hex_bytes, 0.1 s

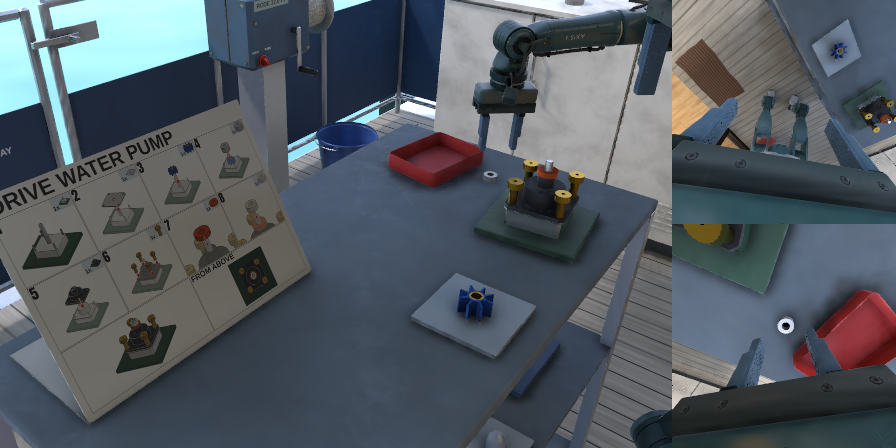R 326 562 1212, -1 100 1, -100 -1 -7, 51. L 335 242 614, 0 100 0, -9 0 100, 110. Base. Camera 1510, 0 53 85, 100 -1 0

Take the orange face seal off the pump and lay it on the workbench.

8CF7D56D1800800800885800800800800800800000800800800
